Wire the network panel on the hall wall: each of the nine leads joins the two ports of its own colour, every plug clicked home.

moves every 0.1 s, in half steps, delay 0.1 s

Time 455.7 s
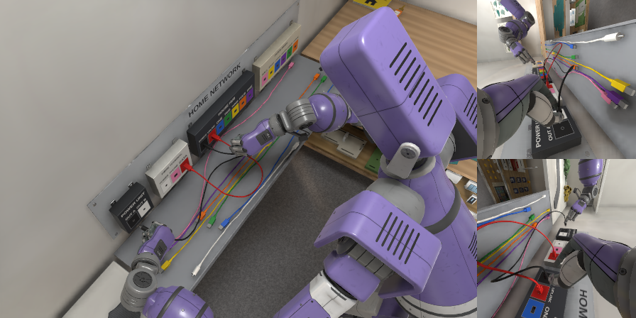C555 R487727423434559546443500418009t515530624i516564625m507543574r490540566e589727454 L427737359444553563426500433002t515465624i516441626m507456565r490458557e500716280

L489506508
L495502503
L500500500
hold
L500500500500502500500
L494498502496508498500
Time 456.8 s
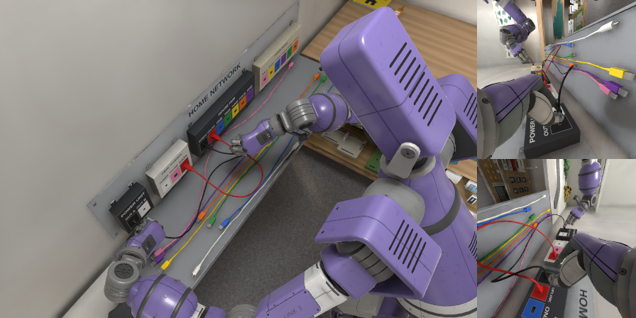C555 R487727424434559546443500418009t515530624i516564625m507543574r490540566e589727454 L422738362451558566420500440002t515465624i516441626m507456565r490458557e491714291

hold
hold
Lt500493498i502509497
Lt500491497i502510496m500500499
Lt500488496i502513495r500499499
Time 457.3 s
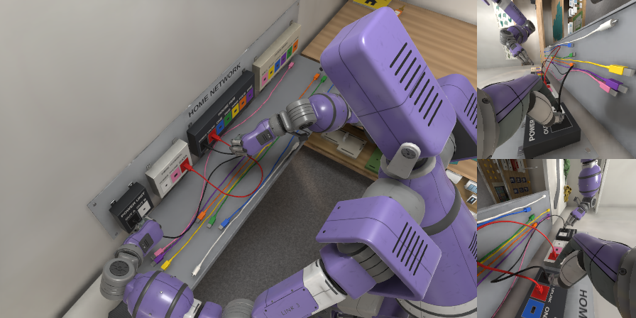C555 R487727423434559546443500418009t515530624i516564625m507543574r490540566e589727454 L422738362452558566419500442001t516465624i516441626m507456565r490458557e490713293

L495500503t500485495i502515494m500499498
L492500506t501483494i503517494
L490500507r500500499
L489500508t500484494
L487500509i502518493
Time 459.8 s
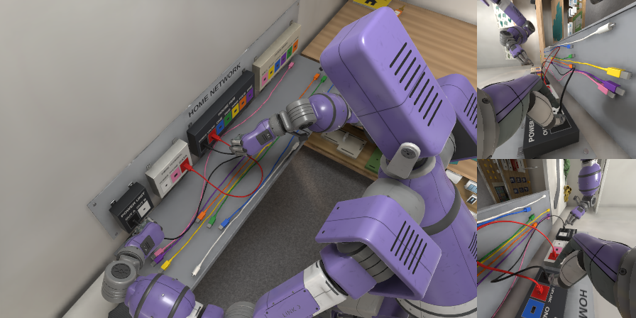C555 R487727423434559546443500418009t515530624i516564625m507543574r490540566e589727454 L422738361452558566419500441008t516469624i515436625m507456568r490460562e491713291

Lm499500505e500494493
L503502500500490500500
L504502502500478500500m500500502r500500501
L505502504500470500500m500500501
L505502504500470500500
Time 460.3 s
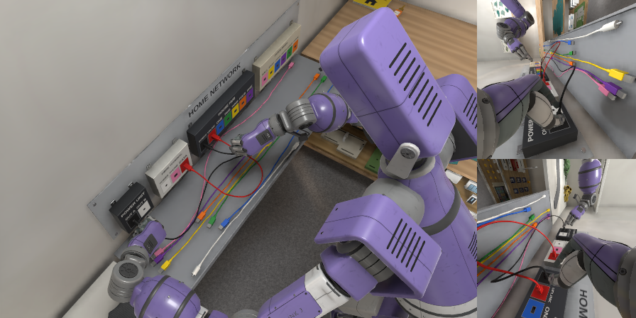C555 R487727423434559546443500418009t515530624i516564625m507543574r490540566e589728454 L423739361446558561425500433008t516469624i515436625m506457574r490459566e493714287

L504502502500472500500
L504502502500476500500
L504502502502484499500
L504504502502490499500
L501504502501494502500
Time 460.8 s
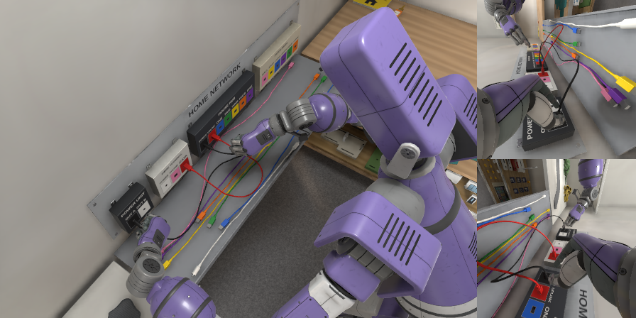C555 R487727423434559546443500418009t515530624i516564625m507543574r490540566e589728454 L423739362435558548441501419008t516469624i515436625m506457574r490459566e499715280

hold
L500500500500500500500
hold
Lt499499500i500502500
Lt499496500i500504500
hold
Lt500497500i500504500
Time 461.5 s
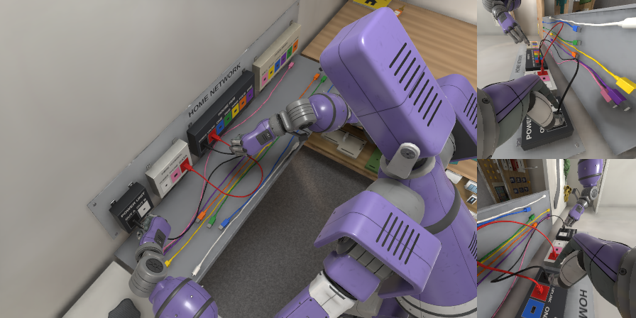C555 R487727423434559546443500418009t515530624i516564625m507543574r490540566e589728454 L423740362433558547442500418006t515468624i515438625m506457574r490459566e499715279

Lt500497500i500504500
Lt500497500i500504500
Lt500497500i500505500
Lt500497500i500505500
Lt500499500i500502499
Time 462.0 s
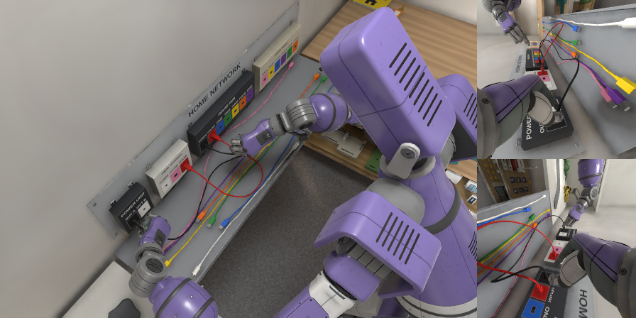C555 R487727423434559546443500418009t515530624i516564625m507543574r490540566e589728454 L423740362433558547442500418000t515463624i516444626m506456574r490459566e499715279

L500500500t501493498i502507497m500500499r500500499
Lt501488497i502512496m500500497r500500497
Lt501487496i502513496
Lm500500497r500500497
Lt501487496i502513495m500500497r500500497
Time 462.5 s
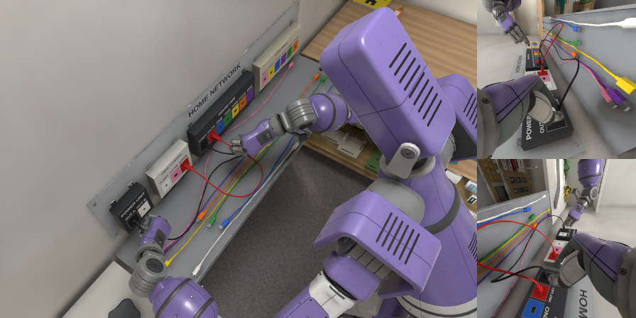C555 R487727423434559546443500418009t515530624i516564625m507543574r490540566e589728454 L423740362434558547442500418000t515462624i516446626m506456572r490459564e499715279

Lm500500497
Li502514495m500500497r500500497
Lt501486495m500500497
Lm500500497r500499497
Lm500500497
L501496502
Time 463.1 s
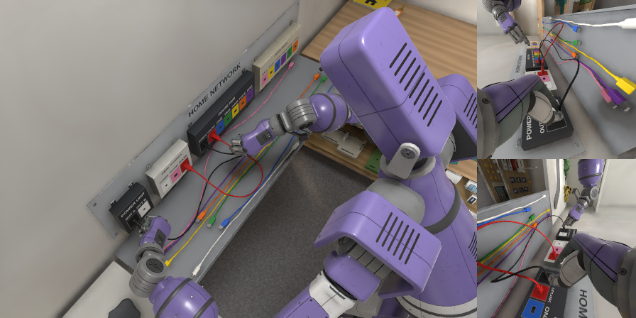C555 R487727423434559546443500418009t515530624i516564625m507543574r490540566e589728454 L423740362434558547442500418000t515462625i516446626m506456566r490459559e499715279

L500492503m500499498r500499498
L496492505
L492496506
L486500508
L481500508
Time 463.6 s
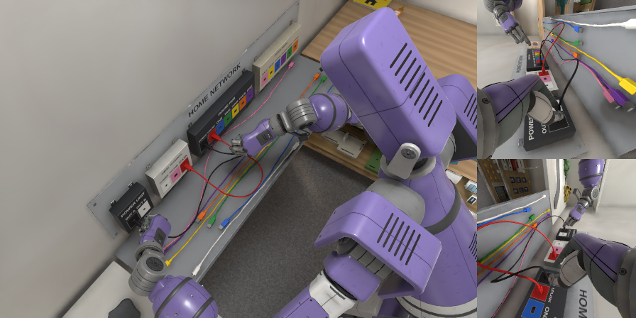C555 R487726423434559546443500418009t515530624i516564625m507543574r490540566e589728454 L424739362434558547442500418000t515462624i516446626m506455563r490458556e499715280

L478500510
L478500510
L480500509
L475500510
L474500511
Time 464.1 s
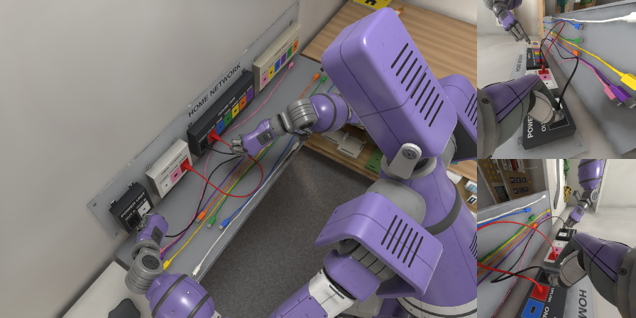C555 R487726423433559546443500418009t515530624i516564625m507543574r490540566e589728454 L422739363434559547442500419000t517462624i516446626m506455563r490458556e497715282

L472500512
hold
L472500509
L480500507
L486500505
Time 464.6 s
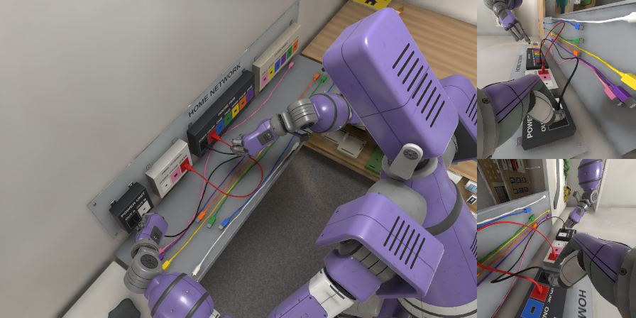C555 R487726423433559546443500418009t515530624i516564625m507543574r490540566e589728454 L422739363435559547441500419000t518462625i516447626m506455563r490458556e497715283

L486500505
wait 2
L492500503500500500500t499487496i502511496r500500501
R498500501497500500500 L498500501t498495498i501503498m500501504r500501504
L500500500500500500500t497504499i499494499m500503506r500503507
R503502500 L502498499t498507500i499490500m500501506r500503507
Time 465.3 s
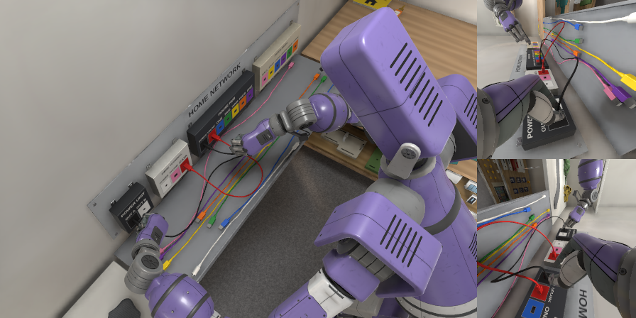C555 R487726423434560545443499418009t515530624i516564625m507543574r490540566e589728454 L422739363435559547441500419000t517463625i517446626m506456564r490458557e497715282

R510512510500506500500 L511490495t498507500i499490500r500501506
R517522520500514500500 L521482488i499494500m500500502
R520524522500522500500 L525480483t499501500i499498500m500500502r500499502
R518522519499530498500 L525482483m500500502
R514520517497536500500 L524486486500492500500t500499500i500501500m500500502
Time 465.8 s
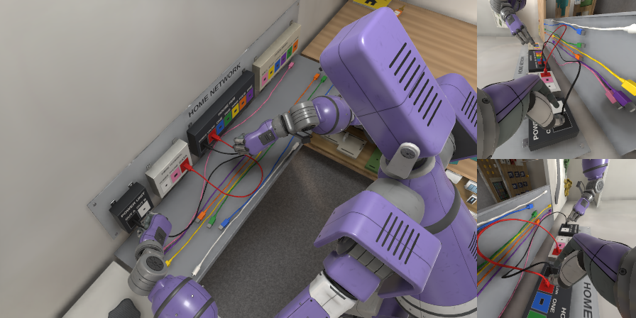C555 R490730427438560551436499423009t515530624i516564625m507543574r490540566e593730453 L425736361434559547442500419009t515470624i515436625m506457571r490460566e499714277

R513518515497540500500 L524490488500482500500i500501500m500500502e521472456
R512516514499536498500 L523494494499474498500
R510512510500528500500 L519494496500472497500m500499501
R505508507500516500500 L512496499502482499500
hold
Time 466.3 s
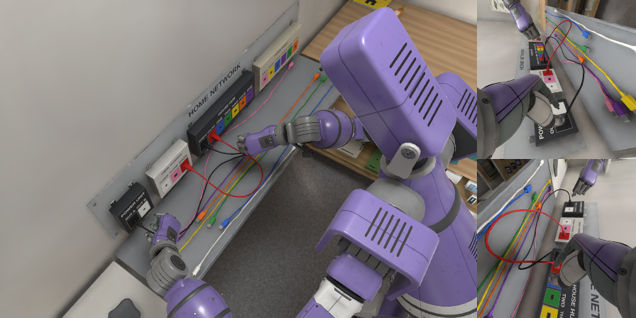C555 R494734432456561566416498446009t515530624i516564625m507543574r490540566e592737444 L431733358428560536456500410008t515470624i515436625m506457574r490460566e504706268

R500500500 L500500500500498500500
hold
hold
Lt500497500i500502500
Lt500495500i500504500
Lt500495500i500504500
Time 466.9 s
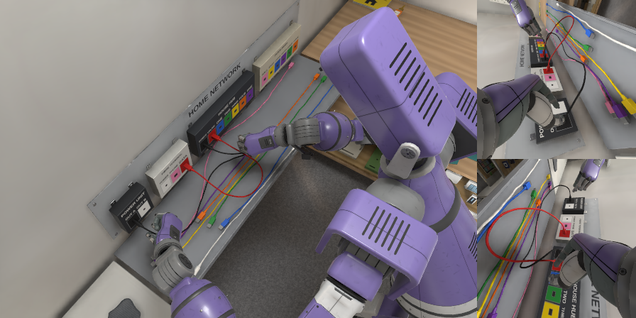C555 R494735432458561567414498448009t515530624i516564625m507543574r490540566e592738443 L432733358427560533459501409007t515469624i515437625m506456574r490460566e504705266

Lt500495500i500505500
Lt500499500i500503500
Lt501496499i501504499r500500499
Lt500499500i500502500r501500500
Lt500497499i500503499r500500499
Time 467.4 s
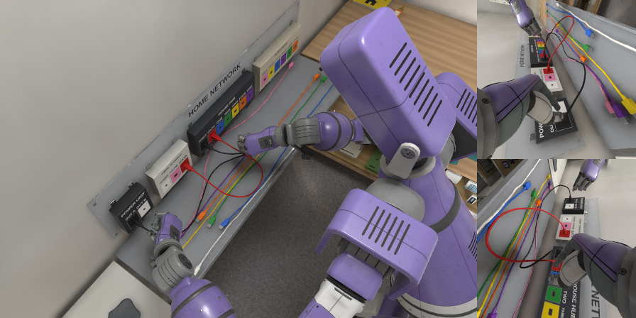C555 R494735432458561567414498448009t515530624i516564625m507543574r490540566e592738443 L432733358427560533459501409000t515462624i516444625m506456574r490460566e504705267

Lt500493498i501507498m500500498r500500498
Lt500499500i500501500m500500501r499500500
Lt501496499i501504499m500500499r500500499
Lt500503501i500498501m500500501r500500502
hold
R501502502502504499500 L503500500500492500500
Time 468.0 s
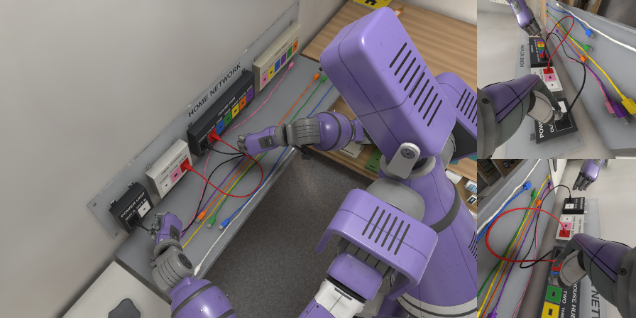C555 R494735432458561567414498448009t515530624i516564625m507543574r490540566e592738443 L432733358427560533459501409000t515460624i517446625m506456573r490460565e504705267

R503504505503510500500 L507502500500482500500
R506506505500514500500 L511502502500474500500
R507506507500516500500 L515500504502470499500
R506508508500520500500 L515500504502466499500
R506510508500522500500 L514502502502460499500
